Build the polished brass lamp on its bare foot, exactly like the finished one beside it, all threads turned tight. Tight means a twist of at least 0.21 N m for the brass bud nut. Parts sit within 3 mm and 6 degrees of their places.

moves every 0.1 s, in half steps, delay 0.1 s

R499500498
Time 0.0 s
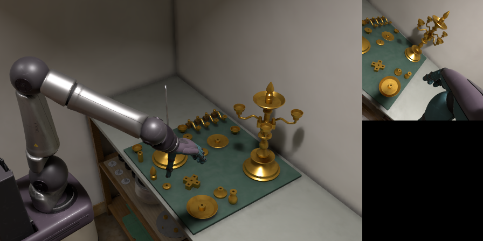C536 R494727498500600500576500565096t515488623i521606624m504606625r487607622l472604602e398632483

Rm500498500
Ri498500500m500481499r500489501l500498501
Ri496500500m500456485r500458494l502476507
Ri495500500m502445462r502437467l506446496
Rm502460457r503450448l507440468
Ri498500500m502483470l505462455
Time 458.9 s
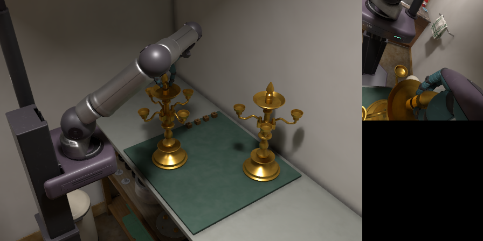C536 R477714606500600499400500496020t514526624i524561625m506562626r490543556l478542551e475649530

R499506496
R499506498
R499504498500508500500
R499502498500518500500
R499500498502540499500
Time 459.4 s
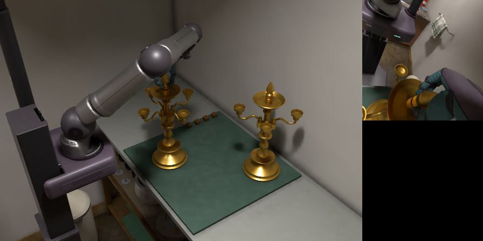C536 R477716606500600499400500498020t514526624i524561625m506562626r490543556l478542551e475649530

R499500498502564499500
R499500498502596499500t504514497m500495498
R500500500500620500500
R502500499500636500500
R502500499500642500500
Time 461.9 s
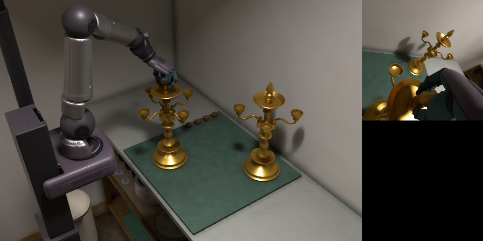C536 R478716606499600501597501477020t516526624i524561625m506561625r490543556l478542551e422619535

R499500492500646500500
R497500492498646501500t501515496i499494498e582550588
R495500493498646501500e576552577
R496500495499634503500
R496498495499610503500e537534550
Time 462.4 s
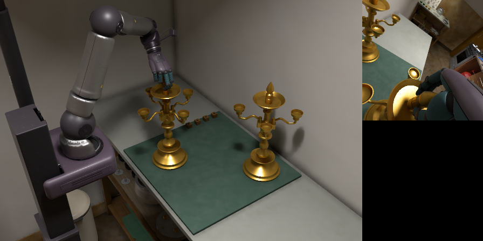C536 R478716606502600502535501406020t514525624i524560625m506561625r490543556l478542551e438626552

R498498494499576503500
R498498494499544503500
hold
hold
Rt504515496
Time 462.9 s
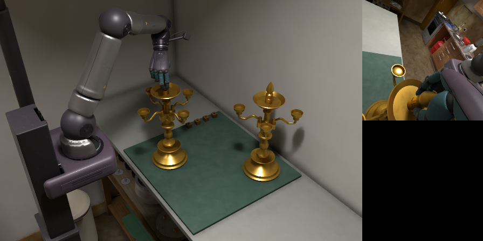C536 R478716606502600500493500400020t514525624i524560625m506561625r490543556l478542551e443631559

hold
hold
R500500494t502508498i499497499m500498499e491498505
R500500494503498501500t499500500i500499500m500501500e486496507
R499500496503494501500t500498500i500502500m500502500e482496509
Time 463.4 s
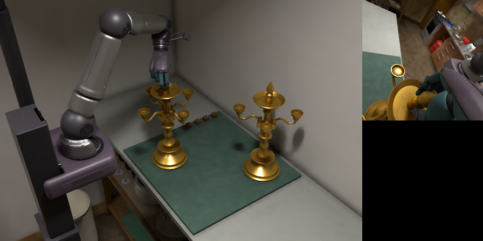C536 R478716605501600500492500400021t514524624i524560625m506561625r490543556l478542551e443631559

R499500496503490501500t500497500i500505500m500505500e483496506
R499500496500478500500t500497500i500505500
R499500498500462500500
R501498497500436500500t501500500i500504500m500505500r500499502l500499501
R501498497500412500500t501503500i500504500m500504500r500499504l500499504
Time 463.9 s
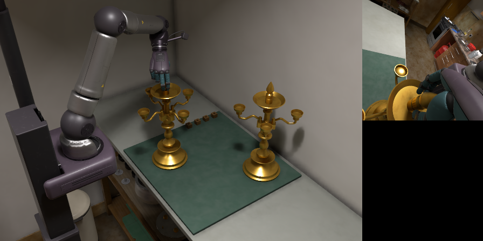C536 R478716605501600500506500400030t514520624i524565625m506566625r490543556l478542551e439630559

R501498497500386500500t501504500r500498507l501498506
R501498497500368500500l500500504
R501496497499358498500r500500502l500500503
R501496497499354498500r500500502l500500502
R501496497499352498500t500502500r500500502
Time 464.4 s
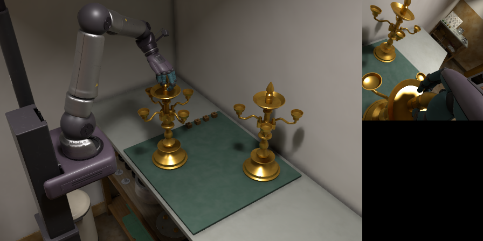C536 R478716606500600501576501435032t515523625i524569625m506570625r490541562l478540557e430623549

R500498500499354498500t500502500
R498498501499366498500r500500501
R497498499499380498500t499503500r500500501l501499501
R499498498501394497500
R499496498502410499500t500501500
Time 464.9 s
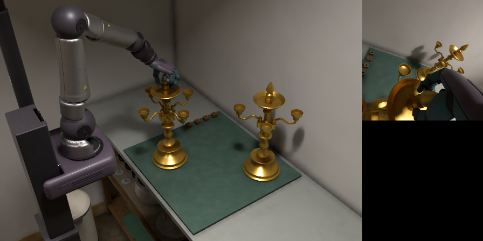C536 R478716606499600499598501521029t515525625i524569625m506570625r490540565l479539559e415618533

R502496499504424499500t500499500r500500501
R502496499504434499500
R504496499503438497500l500500501
R504496499501440497500
R501496497501440497500
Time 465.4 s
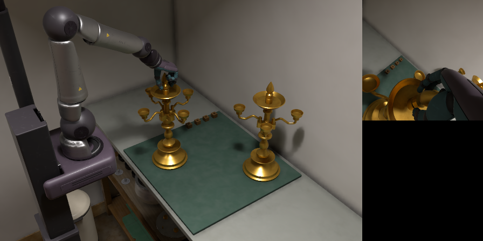C536 R478716606499600500575501566030t515524625i524569625m506570625r490540566l479539559e410617530

R499498498500438500500
R500498500502436499500
R500498500502434499500
R498498501502422499500e556504495
R498498501502398499500
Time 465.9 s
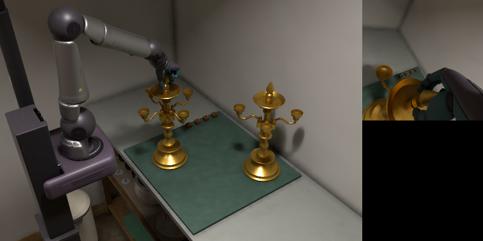C536 R478716606500600499541501591030t515524625i524569625m506570625r490540566l479539560e413618530

R497496499502374499500
R497496499502360499500
R497496497503352501500
R496498495501350502500
R497500492500350500500
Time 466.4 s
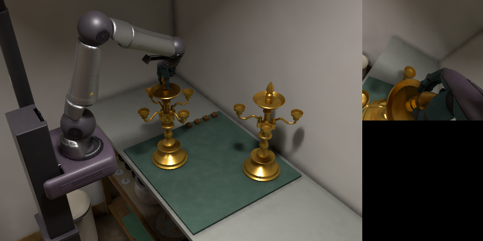C536 R477716607501600500458500591030t515524625i524569625m506570625r490540566l479539560e434621529

R497502492500350500500
R497502492498350501500
R499500492497350499500
R500500494497362499500
R500500494497386499500
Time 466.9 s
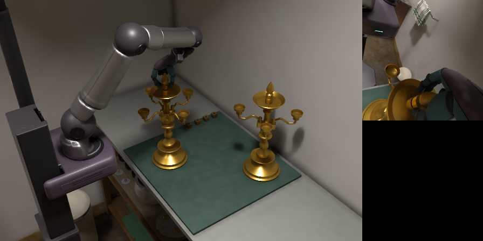C536 R477716606500600502401500512030t515524625i524569625m506570625r490540566l479539560e458633535

R501500496496420499500
R501500496496454499500
R499500496497478499500
hold
hold
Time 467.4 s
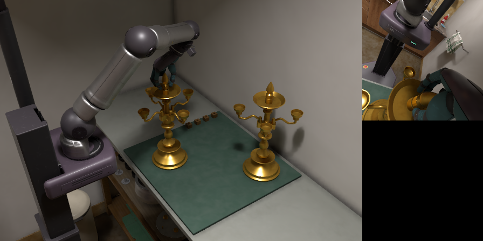C536 R477716606500600500405500468030t515524625i524569625m506570625r490540566l479539560e464639543

hold
R499498498
Rt500506500i500496500m500495500
hold
Rt500501500i500496500m500495500
Ri500496500m500495500
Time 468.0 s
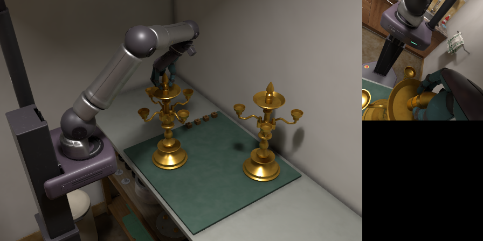C536 R477716606500600500405500468025t515526625i524566625m506566625r490540566l479539560e464639543

Ri500496500m500495500
Ri500496500m500500499
R499500498500504500500i500495500m500501499
R499500498500512500500i500495500
R499500498500528500500t500506499i499499500m500498500
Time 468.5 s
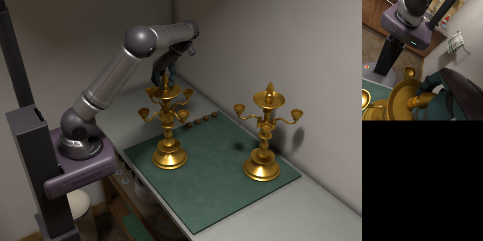C536 R477716606500600500405500468023t515525625i524561625m506564625r490540566l479539560e464639543

R499498498500550500500t501510498i499498499m500496499r500500499l500500498
R500500500500576500500t501514497i499496498m500494498r500500497l501500497
R498498501500604500500t502511497
R498498501502624499500t502510498r500500497l501501497
R498498501502636499500r500500497
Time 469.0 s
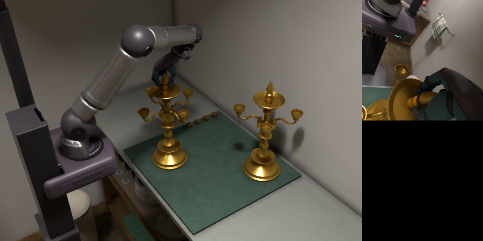C536 R477716606500600499400500504020t515527624i524561625m507564625r490540564l479539557e461636538

R501498502502640499500l500500498
R501498502502642499500t501511497i498495498r500500497l500500498
R503498501502642499500t501513497m499494498l500500498
R504498501502642499500t501510498i499496499m499496499r500501497l500501498
R504498501502642499500l500501498
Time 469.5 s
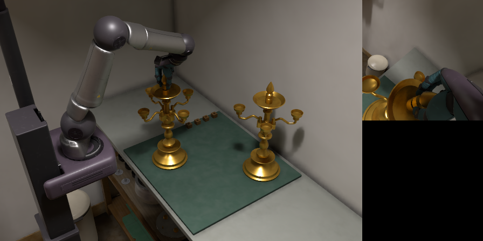C536 R477716607500600499444501583020t515527625i524560625m507563625r490540559l479540554e442624529

R506500498502640499500r500501498
R506500498501628497500l500501499
R505498496501606497500
R505498496501586497500t500511497i499495498m500495498r499501499l500501499
R505498496502572499500t500510497m500496498
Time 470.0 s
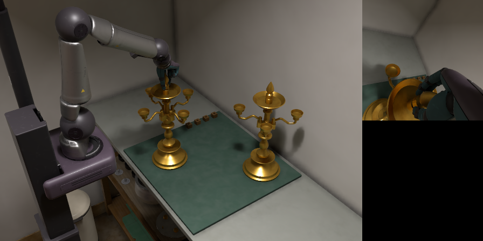C536 R477716607500600499530501595020t515527625i524561625m506563625r490541557l478541552e417618529

R503498497502564499500
R503498497502562499500
R503498497502560499500t500512497i498494498m500495498r500501499
R503498497502560499500t499509498i498495499m500496499
R503498497501560497500
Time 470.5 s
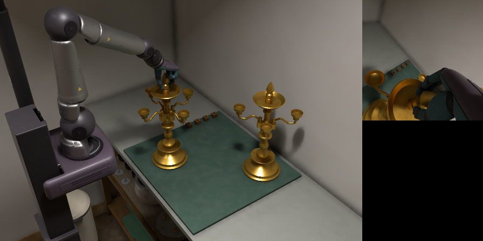C536 R478716607500600499569501572020t515527624i524561625m506563625r490542556l478542551e411617529

R504498494499562498500
R504498494499572498500t500509498
R506498494499584498500
R506498494501598497500t501510498i499494498m500495498e535504539
R504498492501614497500t500512498i499493498m500494498
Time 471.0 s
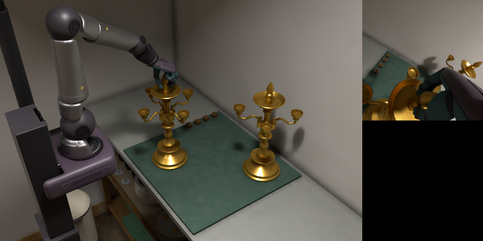C536 R478716607499600499594501535020t515527624i524561626m506563625r490543556l478542551e412617531

R504498492501628497500t500514497
R501498491499636498500
R501498491499640498500
R499498492499642498500
R499500492500642500500
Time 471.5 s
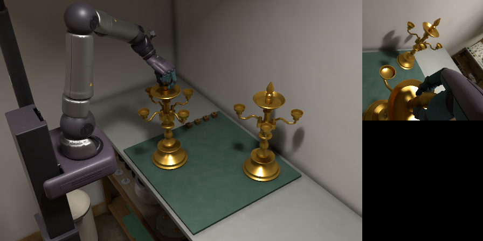C536 R478716606500600501589500454020t514526625i524559625m506562625r490543556l478542551e423620544

R497500492498644501500
R495500493499638503500
R495498493499618503500e551538554
R495498493501590502500e540528535
R496498495501554502500
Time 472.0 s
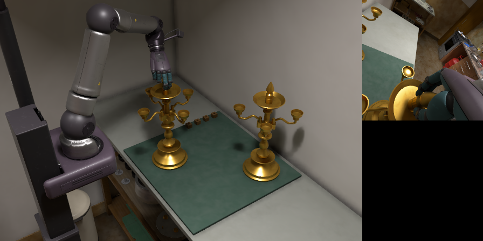C536 R478716606501600500516500401019t513526625i524559625m506562625r490543556l478542551e434628560

R496498495501528502500t504515496
hold
hold
hold
Rt502514497
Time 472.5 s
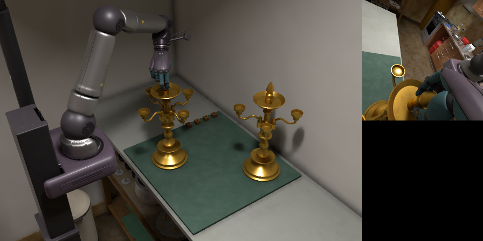C536 R478716606501600499492499400019t514526625i524559625m506562625r490543556l478542551e437630563

Rt501507499i499498499m500498499
R499500496503498501500t500499500i500501500m500501500
R499500496503496501500t500498500i500502500m500503500
R499500496503490501500t500496500i500504500m500505500
R499500498500478500500t500496499i500510500m500506500r500498502l500499502
R499500498500462500500t501498499i500508500r500499503l500499503
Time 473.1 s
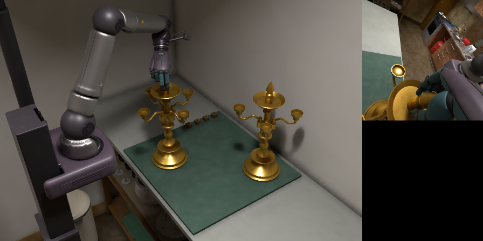C536 R478716605500600500495500400027t514522625i524563625m506566625r490543556l478542551e437630562

R501498497500436500500t501502500r500500505l501498506
R501498497500412500500i500501500r500499506l501499504
R501498497500386500500t500503500r500499503
R502498499500368500500r500500502l500500502
R500498500500358500500r500500502
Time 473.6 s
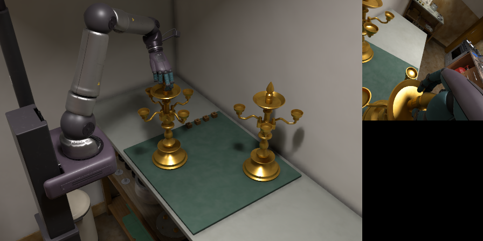C536 R478716606500600500545500411032t515522625i524570625m506569625r490541562l478540556e432626558

R499498498500352500500t500502500l500500502
R499498498499350498500r500500502
R499498498499352498500t500502500r500500502
R497498499499364498500t499503499l501499501
R497496499499378498500r500499501
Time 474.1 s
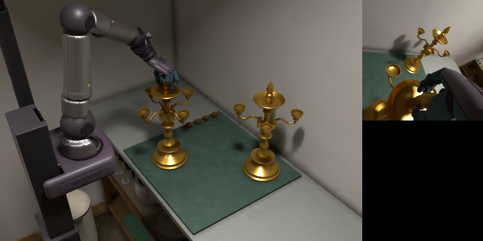C536 R478716606499600500599501489031t516523625i524570625m506569625r490541565l478540559e419619540

R497496499502392499500
R499496498502410499500t499502500
R502496499504424499500
R502496499504434499500t499500500
R502496499504440499500t500499500
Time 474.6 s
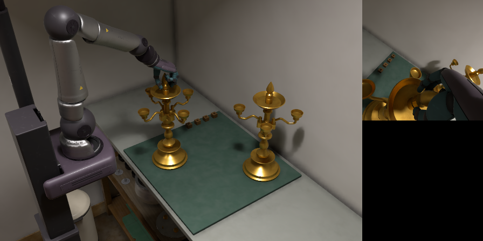C536 R478716606499600499585501553029t515526624i524570625m506569625r490540566l479539559e411617531

R502498499502440499500
R501498497501440497500
R501498497501438497500
R502498499502438499500
R500498500502438499500e537504497
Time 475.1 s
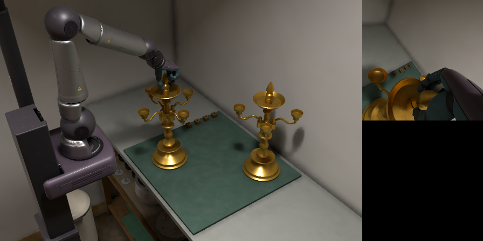C536 R478716606500600499557501582029t515525624i524570625m506569625r490540566l479539559e411617530

R498498501502428499500
R497496499500408500500
R497496499500386500500
R497496499501368502500
R497498497503358501500
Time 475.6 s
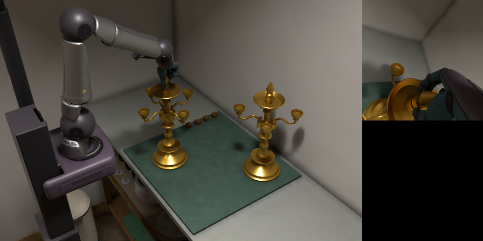C536 R477716607501600499502501600030t515524624i524570625m506569625r490540566l479539559e421618530

R498500494503352501500
R498500494501350502500
R497500492498350501500
R497502492498350501500
R499502492498352501500
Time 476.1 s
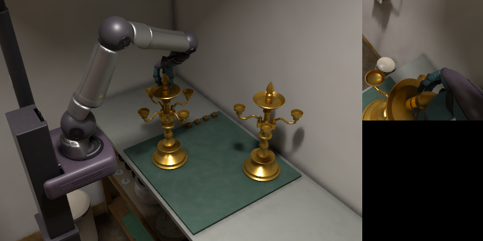C536 R477716607501600501417500556030t515524624i524570625m506569625r490540566l479539559e447627532

R499502492498358501500
R500500494496380499500
R499500496496408499500
R499500496497442499500
hold
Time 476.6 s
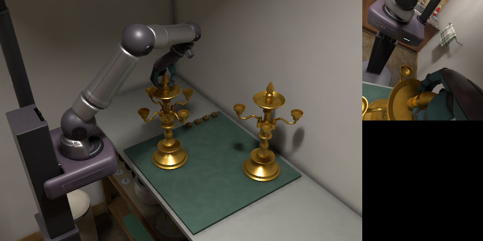C536 R477716606500600501403500476030t515524624i524570625m506569625r490540566l479539559e462638542

hold
hold
R499498498
hold
Rt500500501i500495500m500495500
Rt500499500
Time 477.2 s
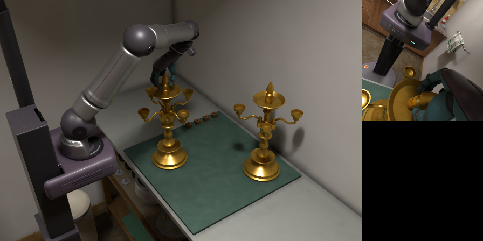C536 R477716606500600500405500468030t515524624i524570625m506569625r490540566l479539559e463639544

Rt500500499i500495500m500495500
Rt500500499i500495500m500495500
Ri500495500m500495500
Rt500499501i500495500m500498500
R499500496498502501500i500494500m500500499
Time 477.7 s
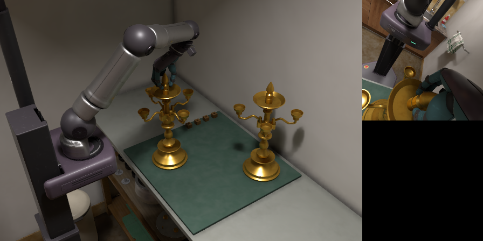C536 R477716606500600500405500468023t515524624i524562626m506562626r490540566l479539559e463639544

R499500498498508501500t500504500i499498499m500497499
R499500498500520500500t501509498i499497498m500495498r500500497l500501498
R500500500500544500500t501507498l501500497
R497498499502568499500t500507498i499496498m500495498r500500497l501500497
R498498501499598498500r500500497l501500498
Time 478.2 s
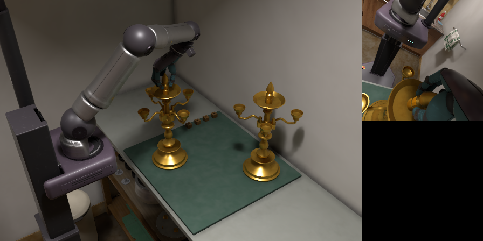C536 R477716606500600499403500477020t515525624i524560625m506562625r490540564l479539558e462638543

R498498501501618497500i499496499r500500497l500500498
R501498502502634499500t501508499m500494498r500500497l500500498
R503498501502640499500t501509498i499495499r500500497l500500498
R503498501502642499500t501511497m499493497l500501498
R504498501502642499500r500501498l500501498
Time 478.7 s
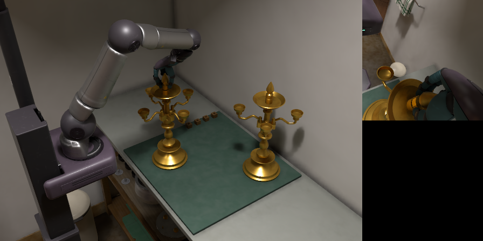C536 R477716606500600499414501551020t515525624i524559625m507561625r490540560l479539554e452629533

R504498501502642499500t501511498r500501498l500501498
R506498498502640499500t500507499i499497499m500495498
R506498498501638497500r500501499l500501499
R505498496501632497500
R505498496501612497500r499501499l500501499
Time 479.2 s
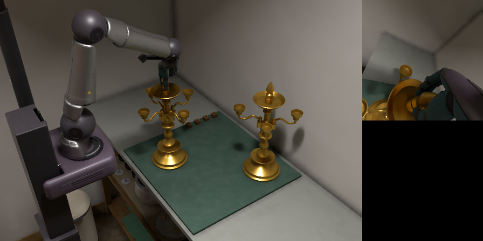C536 R477716607499600499492501600020t515525624i523559625m506561625r490541557l478541552e427620529

R504498494501590497500
R504498494501574497500
R502498495501566497500t500508498r500502499
R502498495501562497500t500510497i499495498m499493497
R502498495502560499500
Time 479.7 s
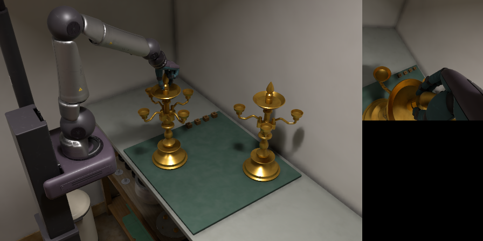C536 R478716607500600499554501584020t515525624i524560625m506561625r490542556l478542551e413617530

R502498495500560500500t500510498
R502498495500560500500
R502498495499560498500
R502498495499568498500
R502498493501580497500
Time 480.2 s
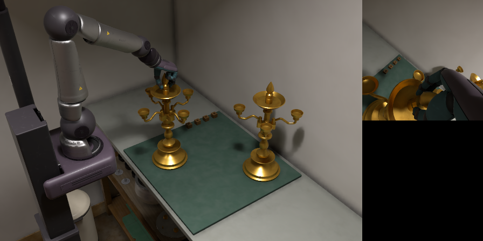C536 R478716607499600499583501556020t515526624i524560625m506561625r490543556l478542551e411617530

R504498492501594497500e529504534
R504498492501610497500
R502498493499626498500
R501498491499636498500
R499498492499640498500t499510497
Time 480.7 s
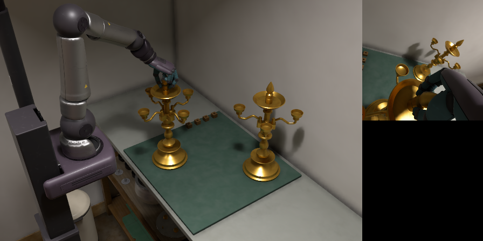C536 R478716606499600500600501496020t515525624i523560625m506560625r490543556l478542551e417618537

R499498492499642498500
R497498492499642498500
R495498493497642499500t500512498i500497500
R494498494498640501500
R494498496498624501500
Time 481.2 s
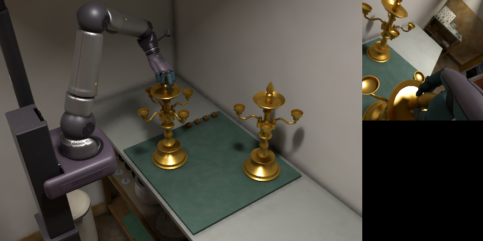C536 R478716606501600500554500416020t513524624i523558625m506560625r490543556l478542551e429624555

R494498496501600502500
R496498495501566502500
Rt502509498i499498499
Rt502507498i500499499m500494497
hold
